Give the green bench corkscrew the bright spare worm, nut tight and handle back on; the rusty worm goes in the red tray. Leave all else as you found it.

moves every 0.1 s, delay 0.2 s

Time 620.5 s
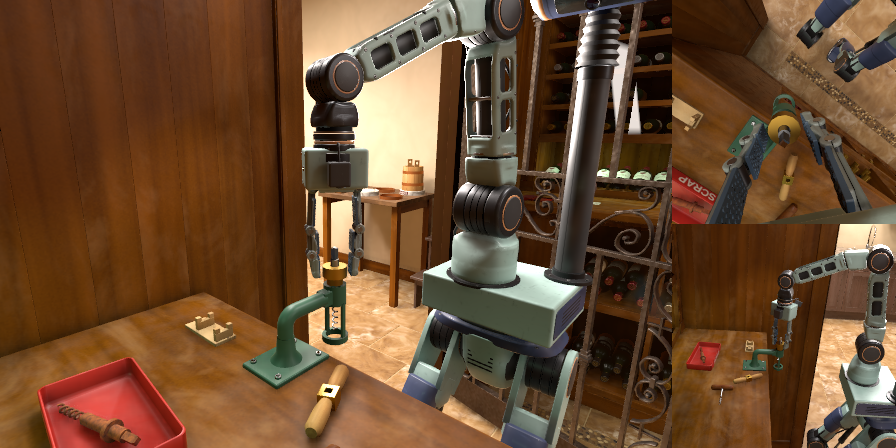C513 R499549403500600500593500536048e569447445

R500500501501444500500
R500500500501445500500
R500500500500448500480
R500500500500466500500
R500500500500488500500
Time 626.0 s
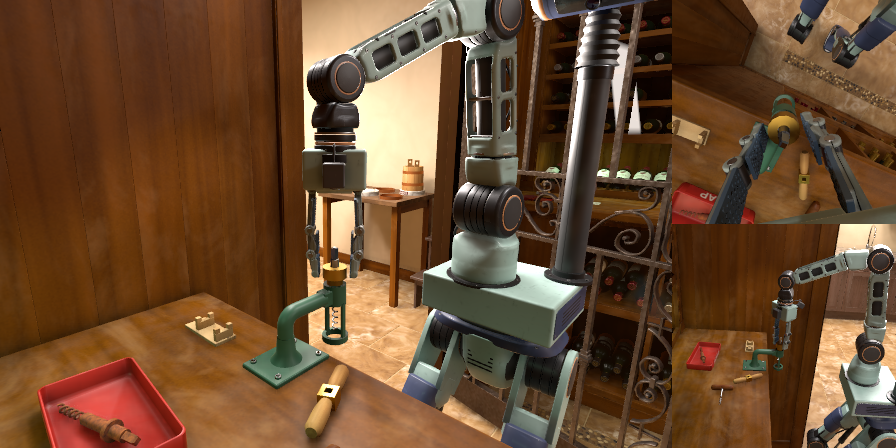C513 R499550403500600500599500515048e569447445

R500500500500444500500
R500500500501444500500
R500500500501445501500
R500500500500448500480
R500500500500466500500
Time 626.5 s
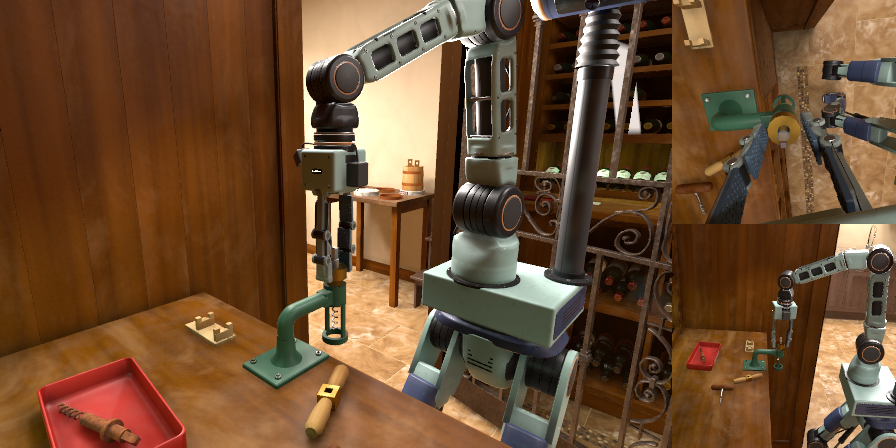C513 R499550403500600500537500593048e569447445

hold
R500500500500498500500
hold
hold
hold
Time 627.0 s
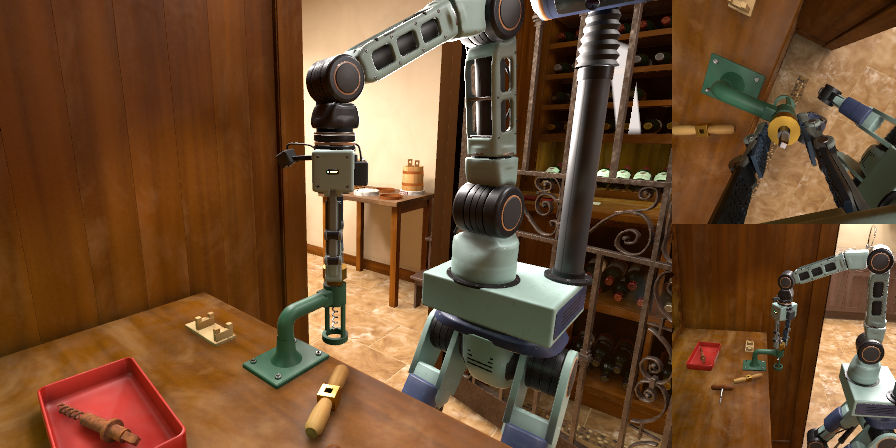C513 R499550403500600500507500600038e569447445

hold
R500500500500521500500
R500500500500543500500
R500500500499550500500
R500500500499551500500
R500500500499552500500
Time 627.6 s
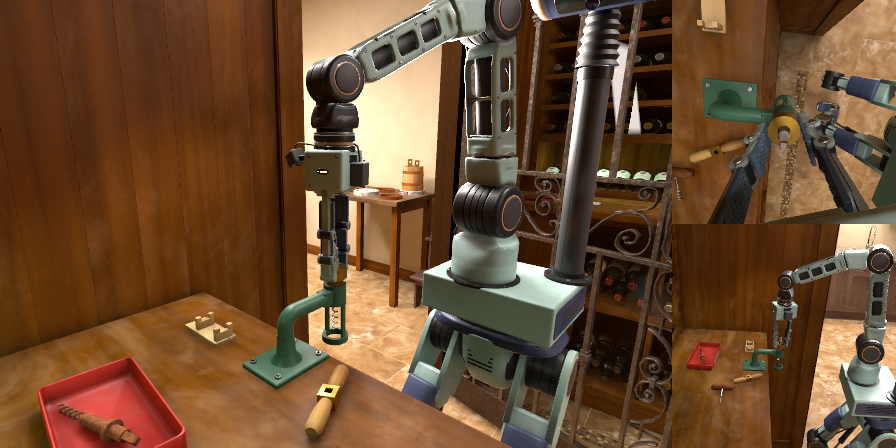C513 R499550403500600500561500579038e569447445

R500500500499552500500
R500500500499552500500
R500500500500551500500
R500500500500550500500
R500500500500551500500
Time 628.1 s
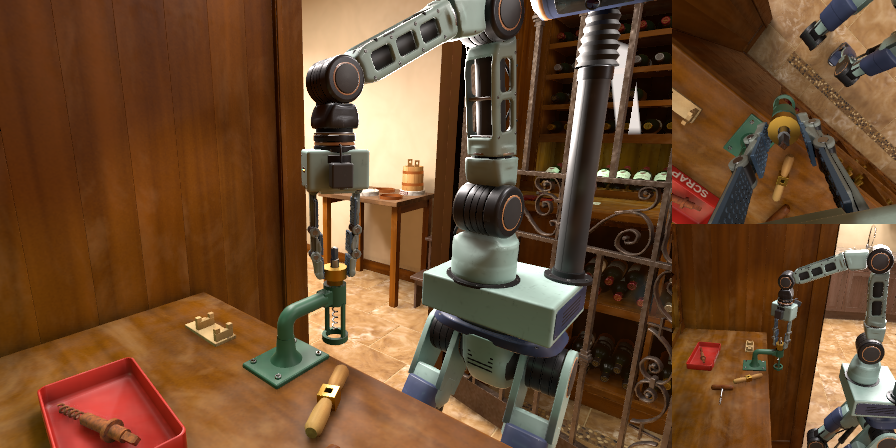C513 R499550403500600500600500505038e569447445

R500500500500552500500
R500500500499552500500
R500500500499550500500
R500500500499550500500
R500500500499552499500
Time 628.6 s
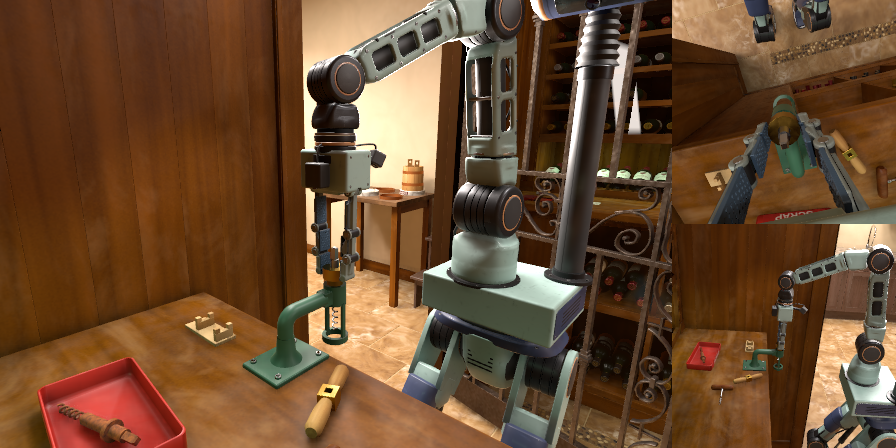C513 R499550403500600500554500416038e569447445

R500500500499552499500
R500500500499551500500
R500500500499551500500
R500500500499550500500
R500500500499551500500
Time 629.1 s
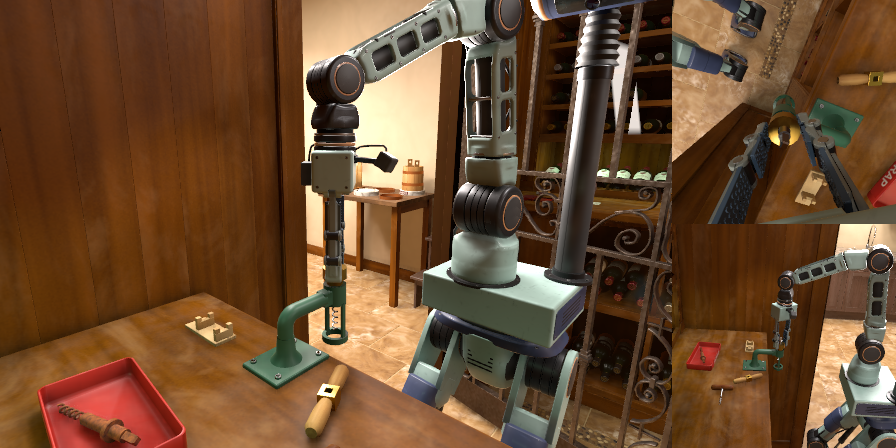C513 R499550403500600501471501404038e569447445

R500500500499551500500
R500500500499548501500
R500500500500530501500
hold
hold
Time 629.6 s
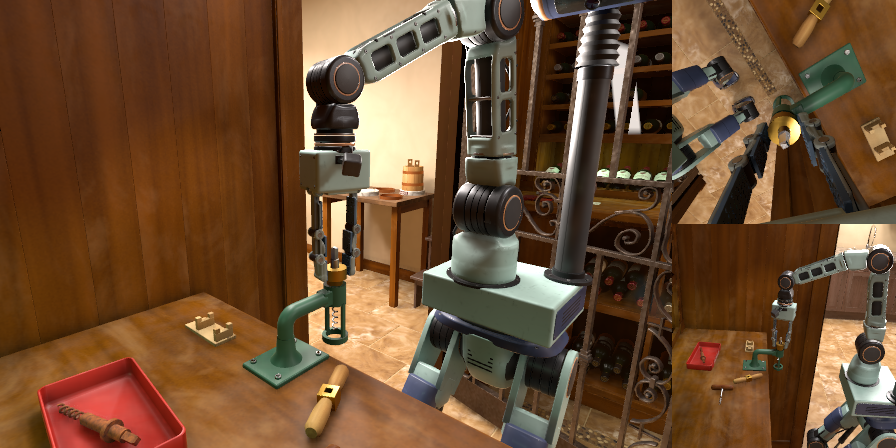C513 R499550403500600500411500455039e569447445

hold
R500500500499521500500
R500500500499537500500
R500500500500528500500
R500500501500511500500
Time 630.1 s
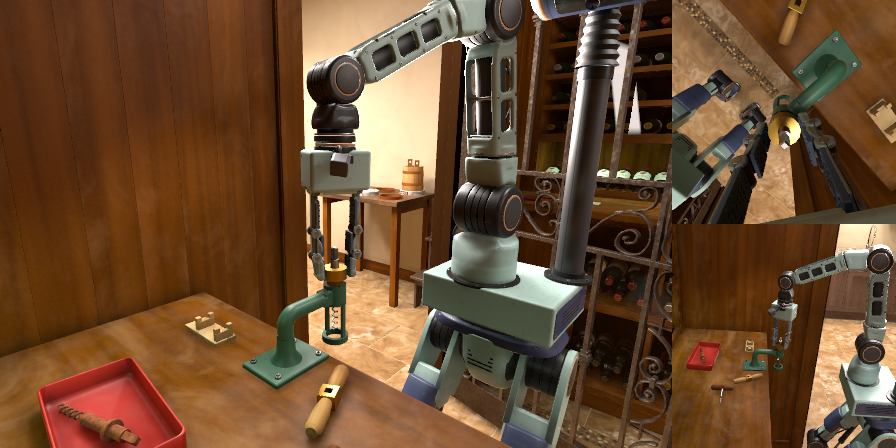C513 R499550403500600500401500487038e569447445

hold
hold
R500500500500502500512
hold
hold
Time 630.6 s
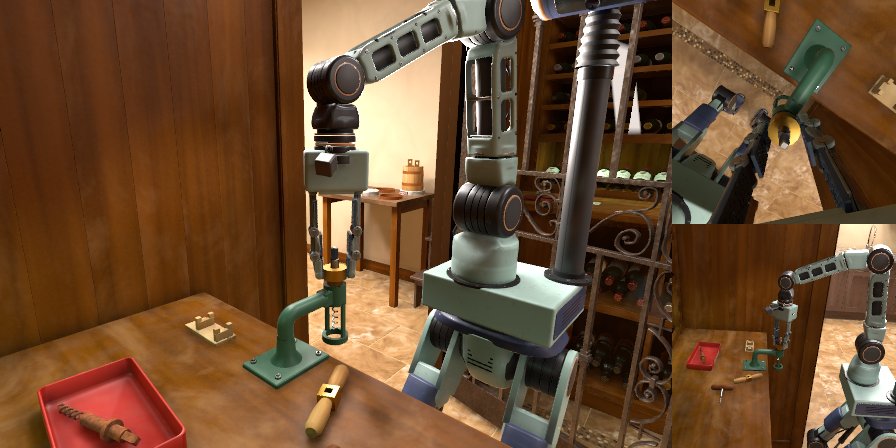C513 R499550403500600500401500490040e569447445

hold
hold
hold
R500489497500501500500
R500481491500502500500
R499488475500506500500
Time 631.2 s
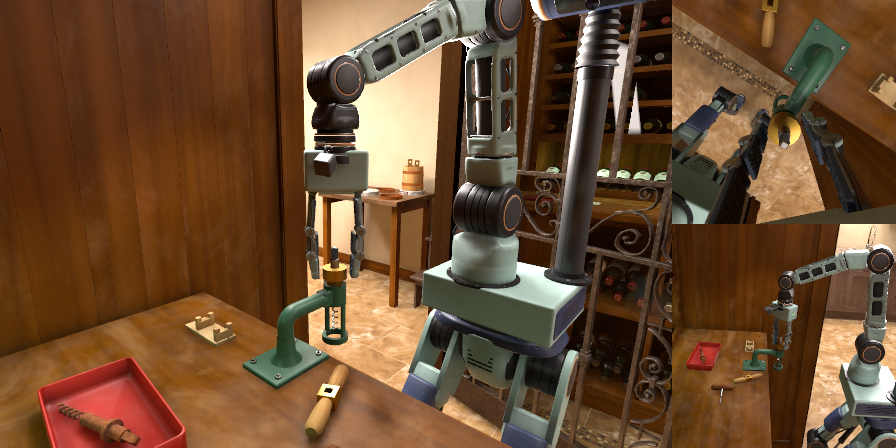C513 R499550403500600500400500491050e569447445

R498502459500510500500
R497512451500512500500e481506470
R498517452500512500497
R499523455500511500500
R498528457499512500500
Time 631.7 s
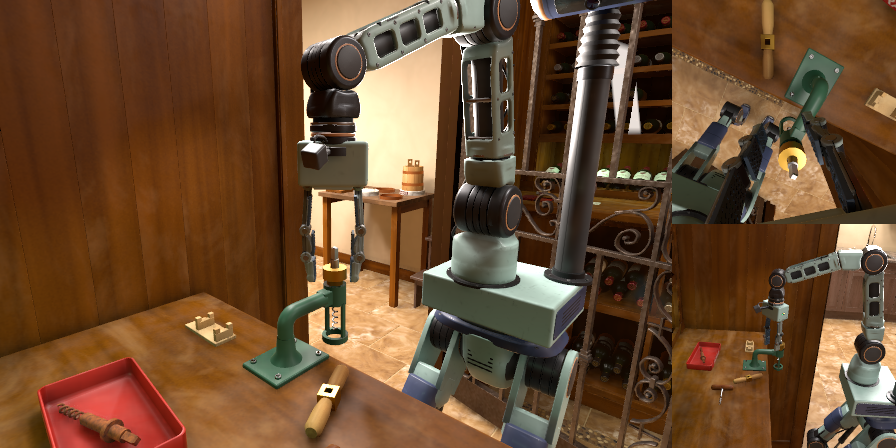C513 R498548385500600501400500507050e562449434

R498530461499512500500
R498530465499511500500
R499525472499508501500
R499516481499505501500
R500507491
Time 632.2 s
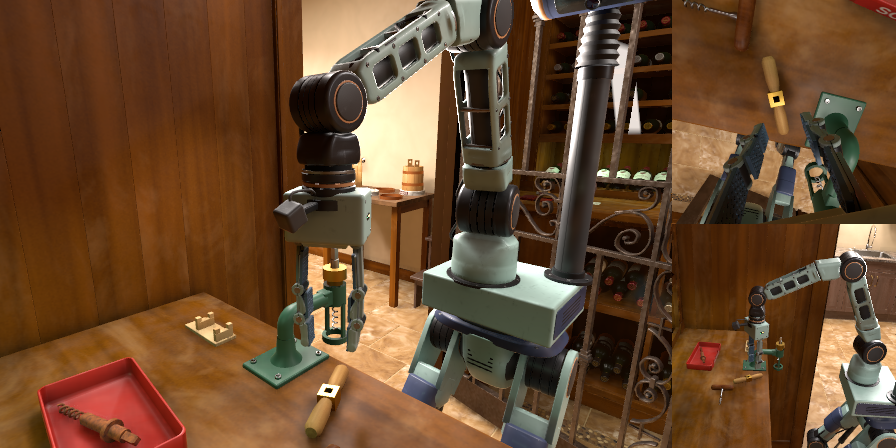C513 R497564364501600501404501528047e553456417

R500502498499501500500
hold
hold
hold
hold
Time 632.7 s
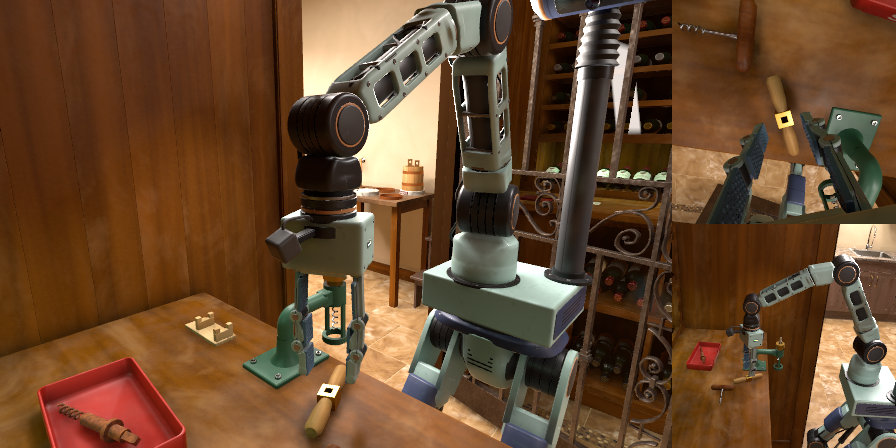C513 R497566360500600500405500531047e553457416

R499509500
R499518500
R500520500
R501517500
R500513500
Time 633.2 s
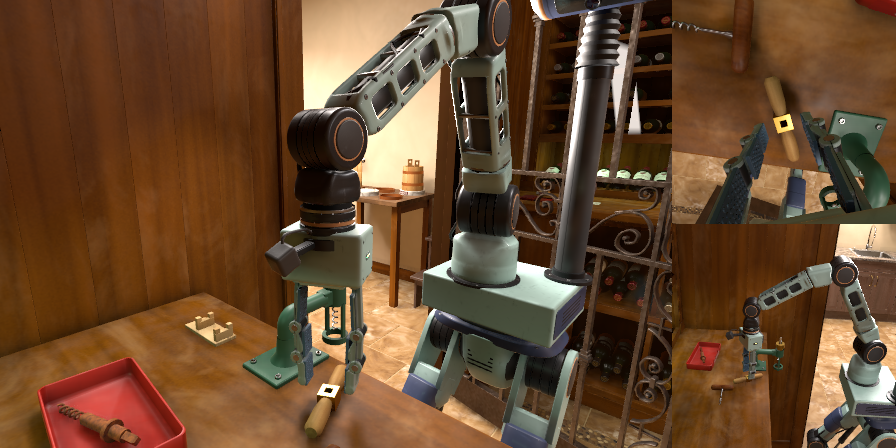C513 R497573360500600500405500531047e551458414

R500509500
R500505500
hold
hold
R500500500500500500460
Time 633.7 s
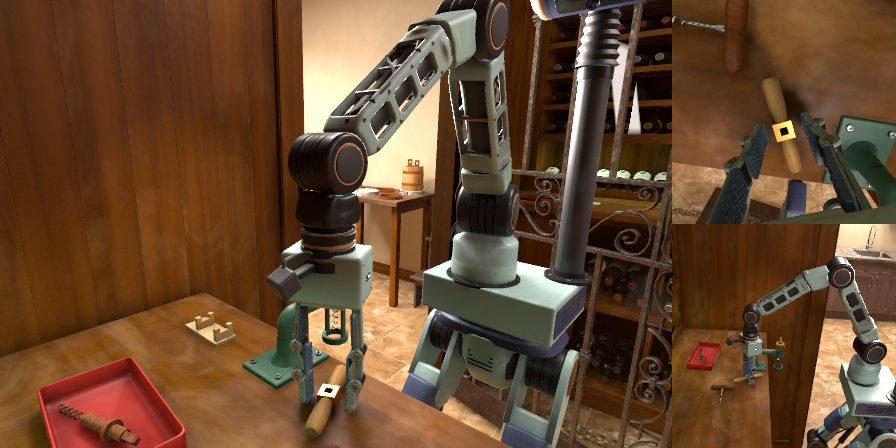C513 R497577360500600500405500531047e550460412

R500500500500500500460
R500500500500500500460
R500500500500500500460
hold
hold
hold
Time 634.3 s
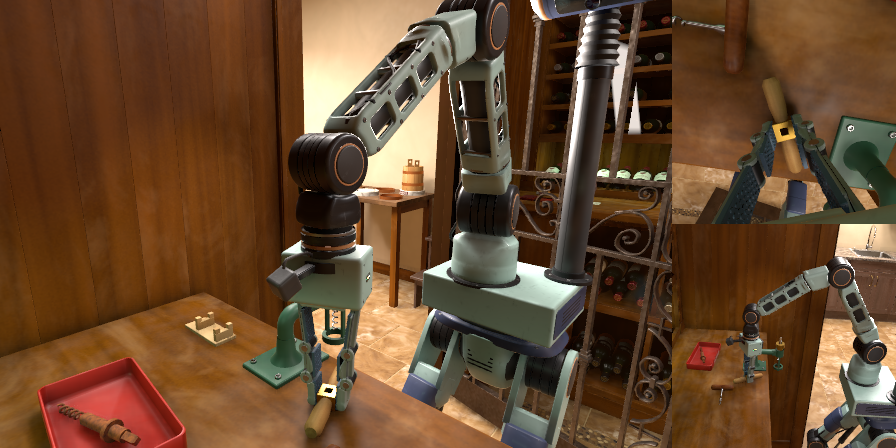C513 R497577360500600500405500531024e550460412

hold
R500486501500499500500
R500472502500497500500
R501463508500492500500
R501462514500486500500
